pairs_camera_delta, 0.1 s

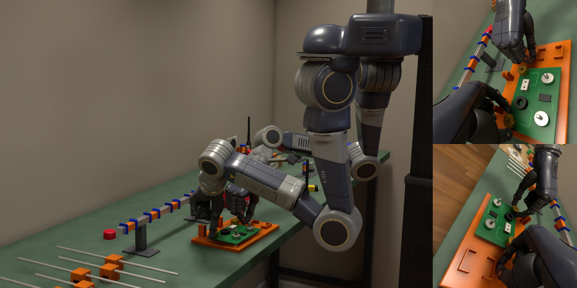R 77 206 1624, -2 98 19, -67 13 -73, 0, tips 15 39 121, 17 52 123, 6 43 73, -10 40 64, -21 40 58. L -8 214 1500, 0 98 19, 20 18 -96, 10, tips 8 -30 125, 22 -66 125, 7 -44 70, -10 -41 63, -21 -40 57. Base. Camera 533, 1 -98 -19

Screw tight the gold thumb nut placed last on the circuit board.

R: position x=+0 y=+13 z=+4 rotation rx=+0.3 ry=+0.1 rz=-0.6 grip=+5 thumb thumb_x=+0 thumb_y=-6 thumb_z=+3 index index_x=-2 index_y=+8 index_z=+3 middle middle_x=+0 middle_y=+0 middle_z=+0 ring ring_x=+0 ring_y=+0 ring_z=+0 little little_x=+0 little_y=+0 little_z=+0 | L: position x=-1 y=+0 z=+0 rotation rx=+0.0 ry=+0.0 rz=-0.1 grip=+4 thumb thumb_x=+7 thumb_y=+4 thumb_z=-1 index index_x=-7 index_y=-1 index_z=+0 middle middle_x=-1 middle_y=+1 middle_z=+4 ring ring_x=+0 ring_y=+0 ring_z=+1 little little_x=+0 little_y=+0 little_z=+2 | base forward=+0 left=+0 turn_left=+0.0
